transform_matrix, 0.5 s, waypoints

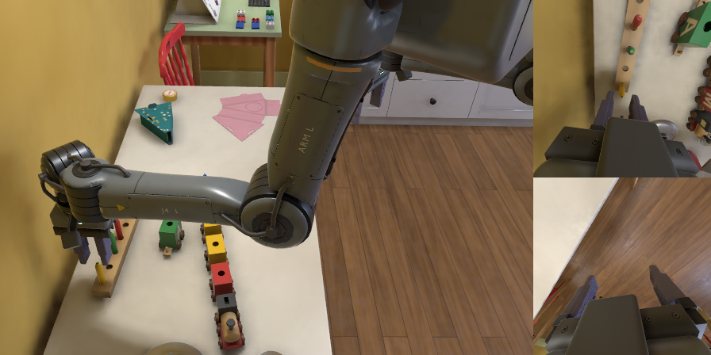R 267 -287 165, 0 0 -100, 0 -100 0, 94. L 422 396 100, 0 0 -100, -80 -60 0, 30. Base. Camera -202 679 800, 48 -60 -64, -77 -64 2
right matrix: 1.000 0.000 -0.001 0.267 0.000 -1.000 0.000 -0.287 -0.001 0.000 -1.000 0.165; gripper: 0.094
left matrix: 0.596 -0.803 0.000 0.422 -0.803 -0.596 0.000 0.396 0.000 0.000 -1.000 0.100; gripper: 0.030
base: 0.000 0.000 0.000

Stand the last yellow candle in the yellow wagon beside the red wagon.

right matrix: 1.000 0.000 -0.001 0.267 0.000 -1.000 0.001 -0.287 -0.001 -0.001 -1.000 0.165
left matrix: 0.596 -0.803 0.000 0.421 -0.803 -0.596 0.001 0.396 -0.001 0.000 -1.000 0.058; gripper: 0.011
